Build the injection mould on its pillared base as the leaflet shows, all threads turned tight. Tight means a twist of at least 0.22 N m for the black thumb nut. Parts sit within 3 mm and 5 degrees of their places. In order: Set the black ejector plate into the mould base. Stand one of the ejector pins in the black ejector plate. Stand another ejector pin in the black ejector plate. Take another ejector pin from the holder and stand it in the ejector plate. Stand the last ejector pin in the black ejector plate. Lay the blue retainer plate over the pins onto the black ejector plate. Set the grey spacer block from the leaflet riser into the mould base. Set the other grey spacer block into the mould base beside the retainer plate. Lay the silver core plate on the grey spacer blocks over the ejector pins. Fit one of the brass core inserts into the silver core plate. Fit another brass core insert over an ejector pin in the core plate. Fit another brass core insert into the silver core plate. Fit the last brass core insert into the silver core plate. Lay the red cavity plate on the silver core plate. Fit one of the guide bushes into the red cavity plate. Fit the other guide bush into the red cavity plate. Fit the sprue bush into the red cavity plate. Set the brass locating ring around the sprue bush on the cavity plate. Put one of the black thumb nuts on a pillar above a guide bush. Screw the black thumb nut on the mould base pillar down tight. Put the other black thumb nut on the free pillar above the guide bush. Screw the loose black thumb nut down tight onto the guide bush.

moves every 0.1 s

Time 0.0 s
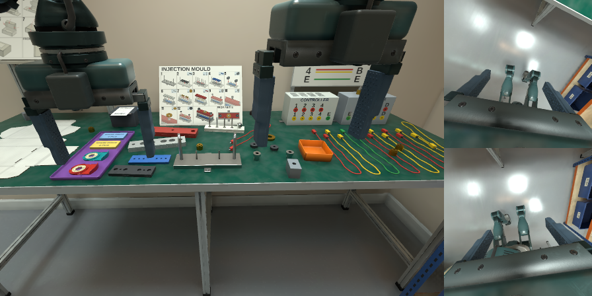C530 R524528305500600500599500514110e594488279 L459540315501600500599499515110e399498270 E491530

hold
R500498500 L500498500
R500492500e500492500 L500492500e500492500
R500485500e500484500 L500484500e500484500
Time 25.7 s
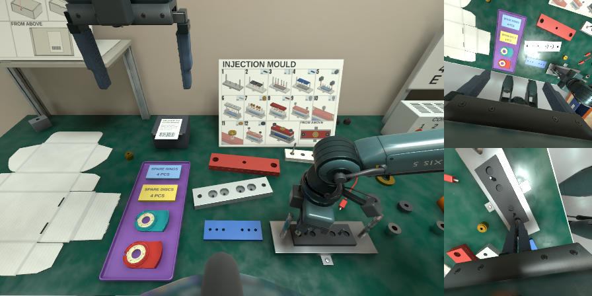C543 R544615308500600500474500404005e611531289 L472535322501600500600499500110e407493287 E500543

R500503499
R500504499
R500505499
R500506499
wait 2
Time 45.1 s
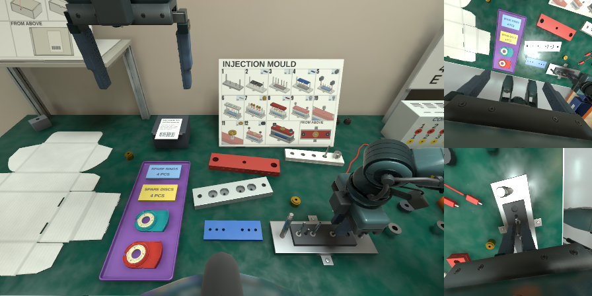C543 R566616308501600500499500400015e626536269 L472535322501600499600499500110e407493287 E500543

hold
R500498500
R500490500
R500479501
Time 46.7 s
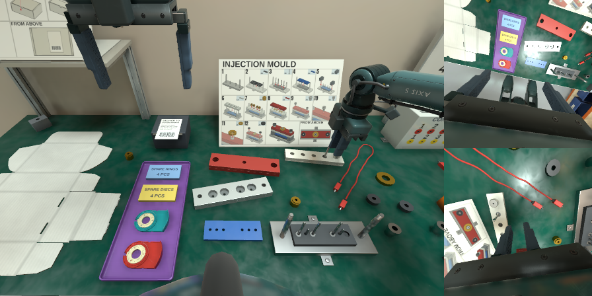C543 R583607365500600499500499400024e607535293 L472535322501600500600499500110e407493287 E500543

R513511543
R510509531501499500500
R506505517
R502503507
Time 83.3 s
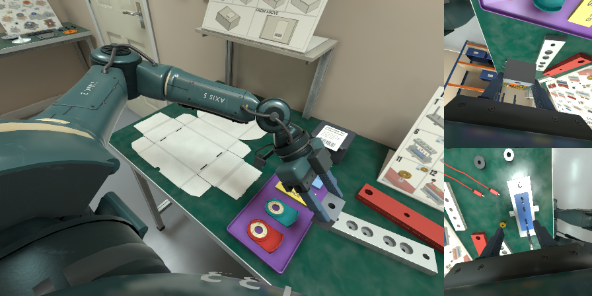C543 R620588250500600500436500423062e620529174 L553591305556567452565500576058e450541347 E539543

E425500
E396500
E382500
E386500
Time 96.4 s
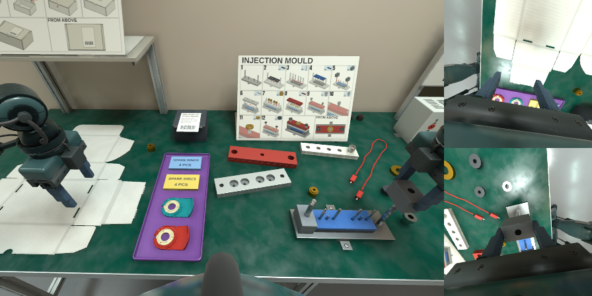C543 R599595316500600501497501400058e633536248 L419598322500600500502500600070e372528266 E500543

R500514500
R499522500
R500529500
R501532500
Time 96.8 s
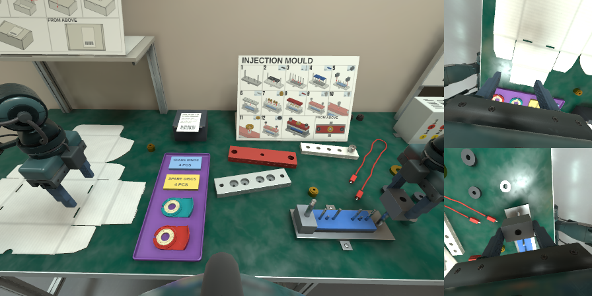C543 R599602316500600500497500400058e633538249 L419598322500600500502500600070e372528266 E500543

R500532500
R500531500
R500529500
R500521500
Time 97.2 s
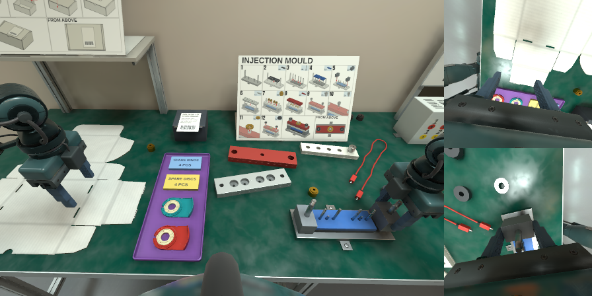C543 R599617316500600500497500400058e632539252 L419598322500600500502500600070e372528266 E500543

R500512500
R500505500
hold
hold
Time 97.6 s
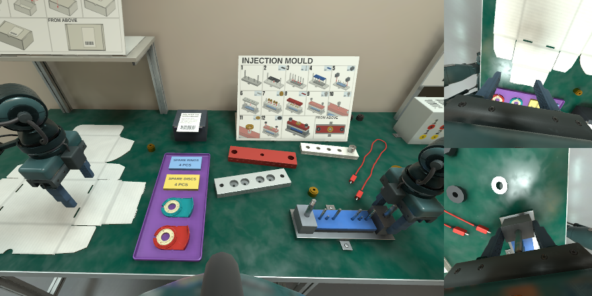C543 R599621316500600500497500400058e632540253 L419598322500600500502500600070e372528267 E500543

R500502500500500500512
hold
hold
hold
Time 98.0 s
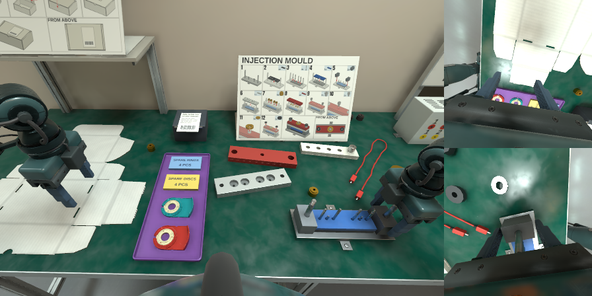C543 R599621316500600500497500400070e632540253 L419598322500600500502500600070e372528266 E500543

R500494499
R500484499
R500475500
R500471501
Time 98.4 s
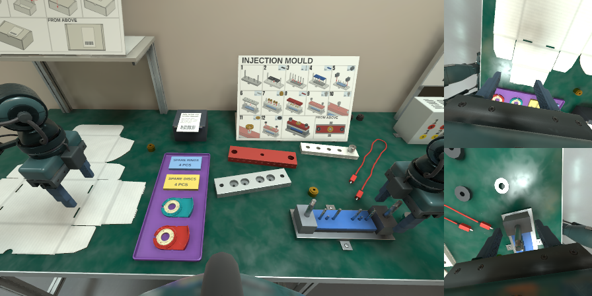C543 R600614316500600501497501400070e632539251 L419598322500600500502500600070e372528267 E500543

R500470500
R500469500
R495472502499499500500
R487478506e497492510
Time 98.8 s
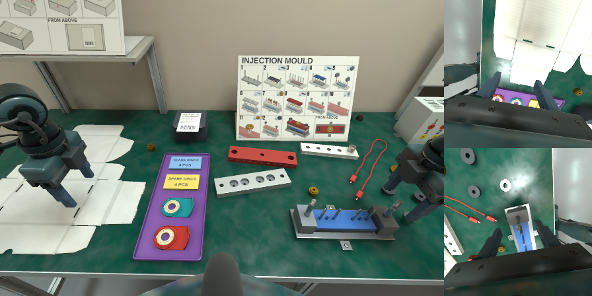C543 R598602317500600500498500400070e633538249 L419598322500600500502500600070e372528267 E500543

R473487513500498500500e493489524
R458497520500496500500
R447504525500495500506
R443508526500495500500
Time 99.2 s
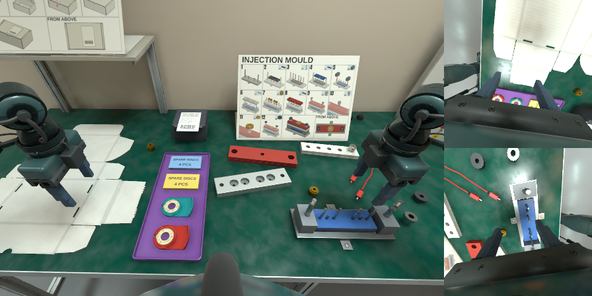C543 R580600325500600500503500400076e628533264 L419598322500600500502500600070e372528266 E500543

R442510526500495500500
R442510526501494500500
R442510526501494500500e460498550
R443510526501494500500e458499545
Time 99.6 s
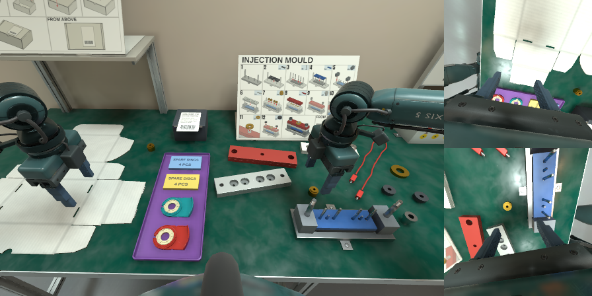C543 R556604336500600500511500401076e614532286 L419598322500600500502500600070e372528266 E500543

R443511527500495500500e454504542
R443512527500495501500e452507537
R446515525501496501500
R450518523501497500500
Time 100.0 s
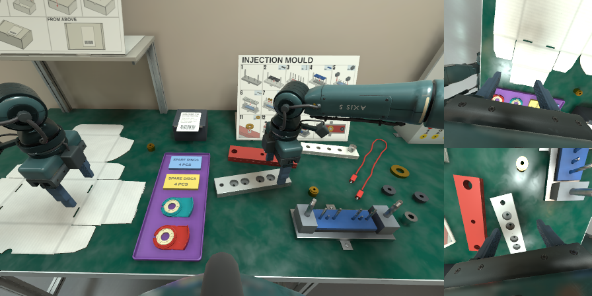C543 R532610346500600500518500402076e594534302 L419598322500600500502500600070e372528266 E500543

R461520518501498500500
R475521512
R489516507
R497508503
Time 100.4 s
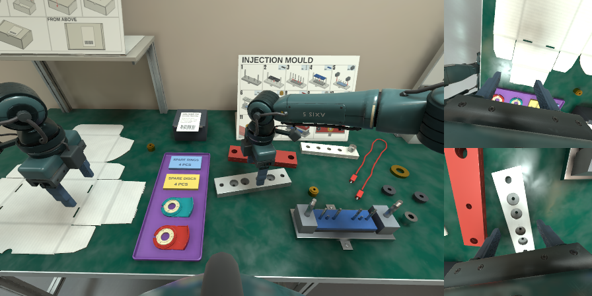C543 R523617351500600500519500402076e581540308 L419598322500600500502500600070e372528266 E500543

hold
hold
hold
hold
R499508499
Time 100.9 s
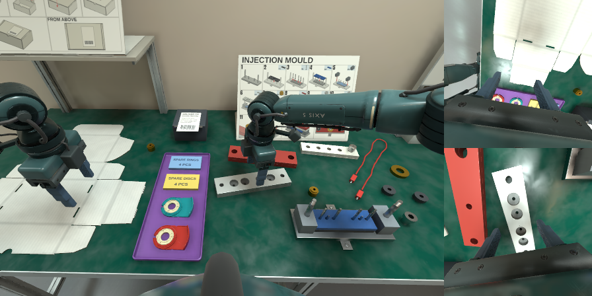C543 R523618351500600500519500402076e581540308 L419598322500600500502500600070e372528266 E500543

R498517498500501500500
R498522498
R499521499
R500519500
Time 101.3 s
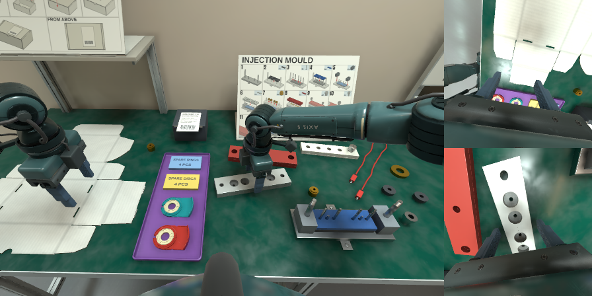C543 R522626350500600500518500402076e579544308 L419598322500600500502500600070e372528266 E500543

R500515500
R500509500
hold
hold
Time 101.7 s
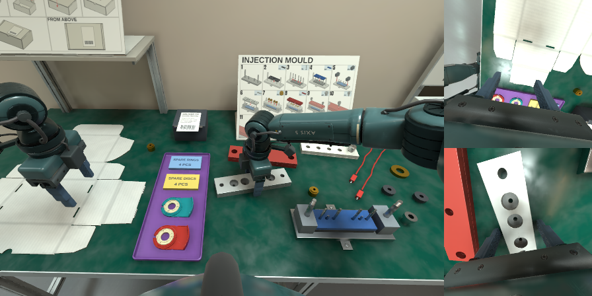C543 R522630350500600500518500402076e579547308 L419598322500600500502500600070e372528266 E500543

R500500500500500500460
R500500500500500500460
R500500500500500500460
R500500500500500500460
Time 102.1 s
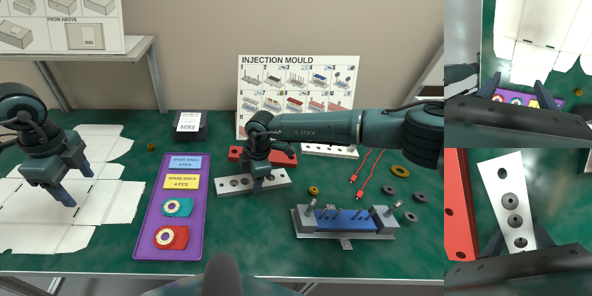C543 R522630350500600500518500402058e579547308 L419598322500600500502500600070e372528266 E500543

R500500500500500500490
R500500500500500500490
R500500500500500500490
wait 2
R500489500
R502477499500501500500
R509461498501503500500
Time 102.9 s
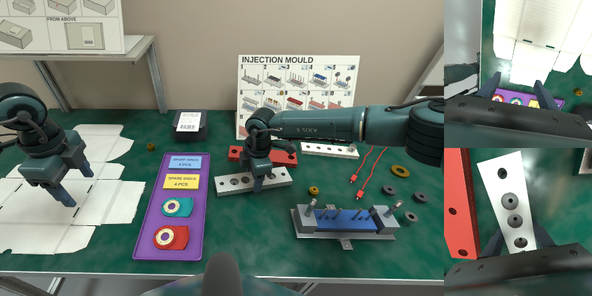C543 R522628350500600500518500402058e580545308 L419598322500600500502500600070e372528266 E500543

R519452495500504500500
R532453492500505500500
R543461488500505500500e541477480
R551469486500506500500e546480473
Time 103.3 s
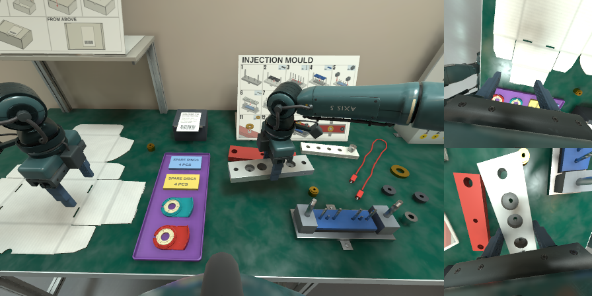C543 R532610347500600501512501401058e593535302 L419598322500600500502500600070e372528266 E500543

R555474485499506500500e544485470
R556478484499506500500e543490466
R556481484500506500500e541495463
R555483485500505500500e536497463
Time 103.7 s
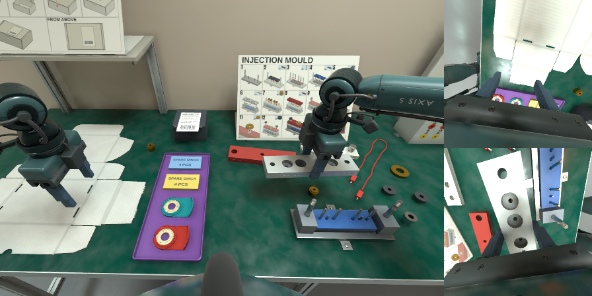C543 R555601341500600500504500400058e611531288 L419598322500600500502500600070e372528266 E500543

R551485486500505500500e530496464
R539488489
R526491492500502500500
R513494496
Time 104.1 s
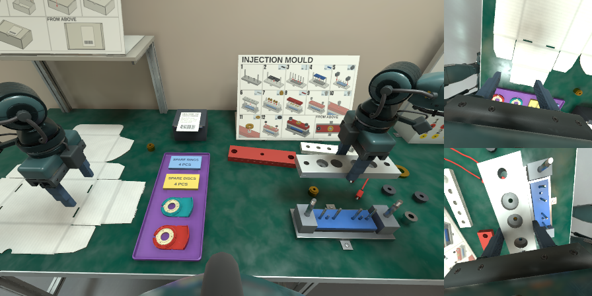C543 R574595336500600501498501400058e621530276 L419598322500600500502500600070e371528266 E500543

hold
hold
hold
hold
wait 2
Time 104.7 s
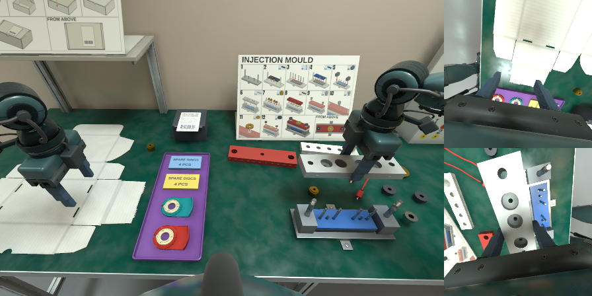C543 R576595335500600501497501400058e621530275 L419598322500600500502500600070e372528266 E500543

R499498488
R498499475
R497500463
R497502460
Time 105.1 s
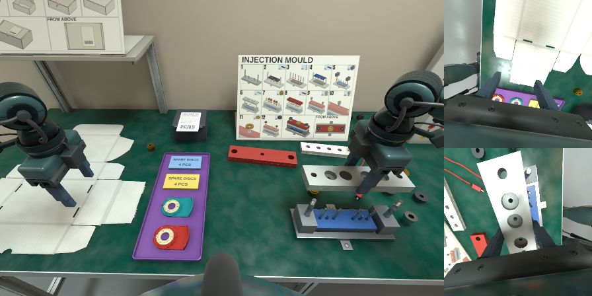C543 R575595324500600501497501400058e625531270 L419598322500600500502500600070e371528266 E500543

R497506468499500500500
R499509480
R501509489
R503507494
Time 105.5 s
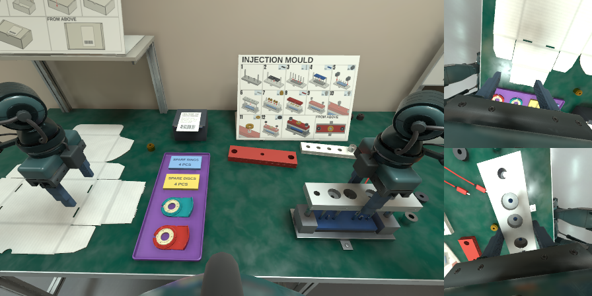C543 R575599316500600500497500400058e628533264 L419598322500600500502500600070e372528266 E500543

R501504498
R499502500
R499500501
hold
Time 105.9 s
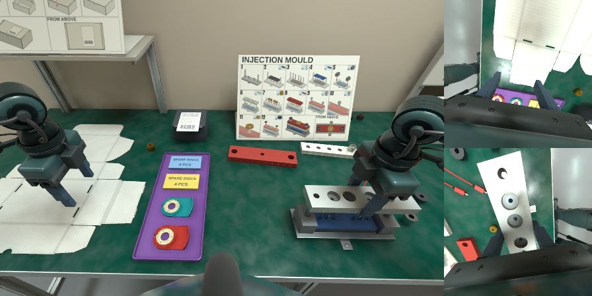C543 R575601316500600500497500400058e628534264 L419598322500600500502500600070e372528266 E500543

hold
hold
R500509500
R500521500
R500528500e497504507
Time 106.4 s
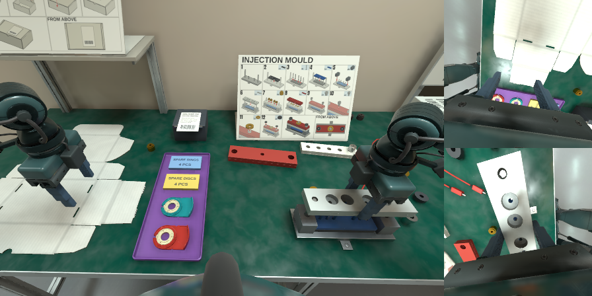C543 R575604316500600500497500400058e628535264 L419598322500600500502500600070e372528266 E500543

R500527500e498504505
R500521500e497504506
R500513500
R500504500
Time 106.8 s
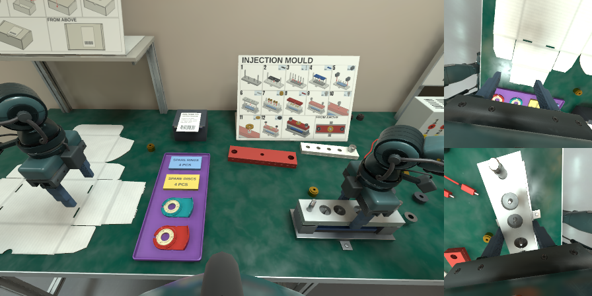C543 R575615316500600500497500400058e627537267 L419598322500600500502500600070e372528266 E500543

hold
hold
R500502500500500500512
hold
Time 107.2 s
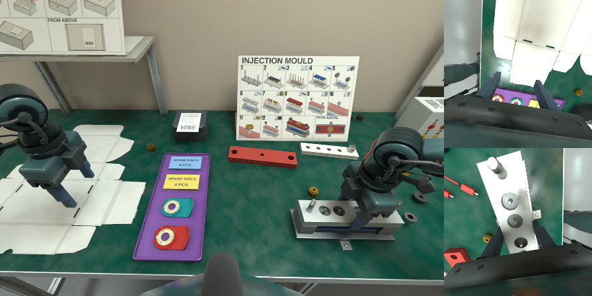C543 R575616317500600501497501400063e627537267 L419599322500600500502500600070e372528267 E500543

hold
hold
R500498500
R500489500
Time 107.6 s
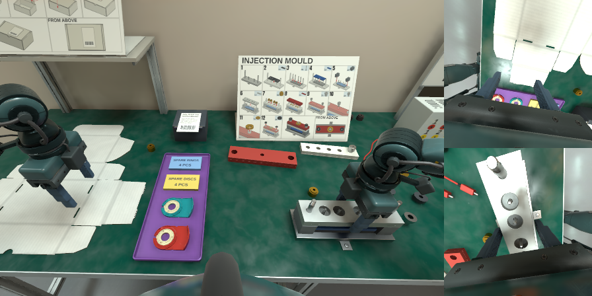C543 R575616316500600500497500400070e627537267 L419598322500600500502500600070e372528267 E500543

R499478502
R495469511
R491468523500499500474
R486482538
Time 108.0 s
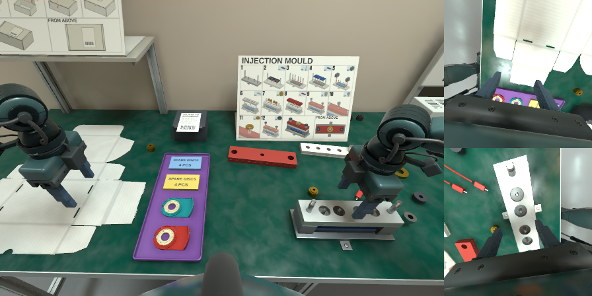C543 R573605321500600501498501400067e626534269 L419598322500600500502500600070e372528267 E500543

R483501547e475495541
R484520546500499500500e471501542
R486531538500499500500
R492534523
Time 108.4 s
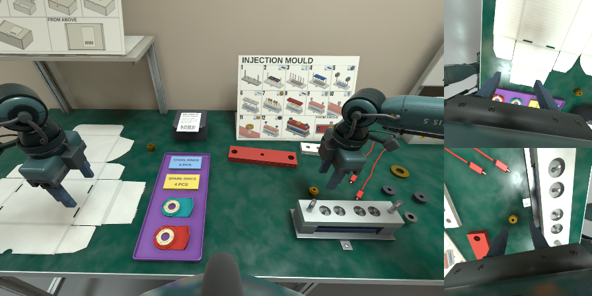C543 R567610339500600500499500400044e615534285 L419598322500600500502500600070e372528266 E500543

R497528510
R500517502
R500507500
hold
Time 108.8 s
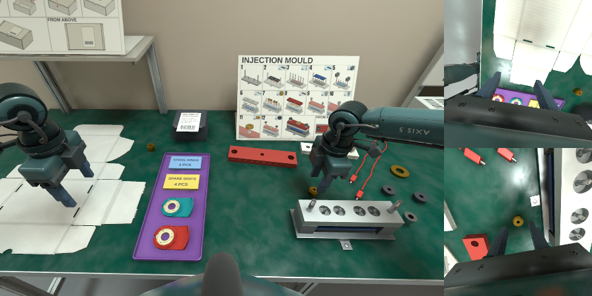C543 R566618342500600500499500400044e612538288 L419598322500600500502500600070e372528266 E500543

hold
hold
R501510500
R501520500
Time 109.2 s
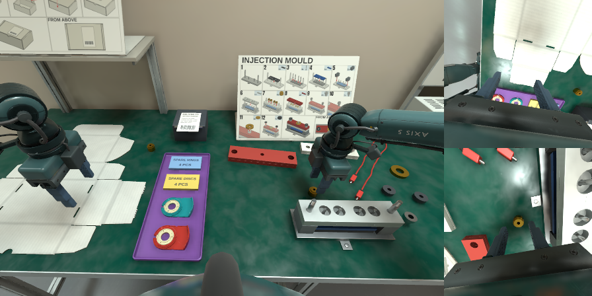C543 R566621342500600500499500400044e612538288 L419598322500600500502500600070e372528267 E500543

R500523499
R499519500
R500511500
hold
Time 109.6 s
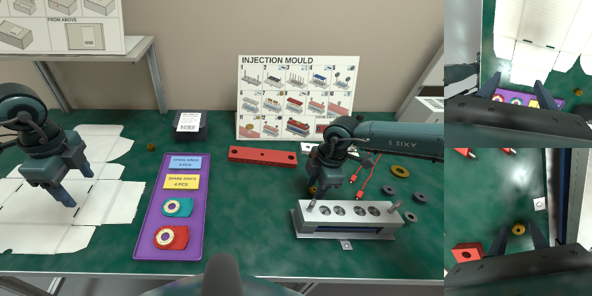C543 R566628342500600500499500400044e611542289 L419598322500600500502500600070e372528266 E500543

R500500500
R500500500500500500460
R500500500500500500460
R500500500500500500460
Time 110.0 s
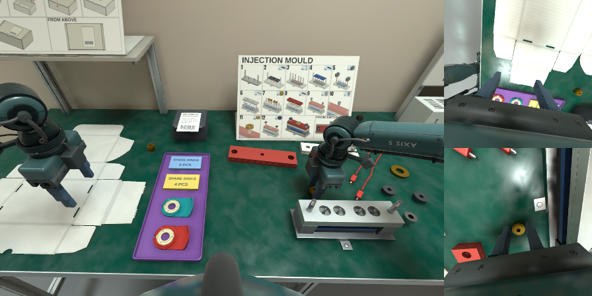C543 R566628342500600500499500400028e611542289 L419598322500600500502500600070e372528266 E500543

hold
hold
hold
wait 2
R500489500
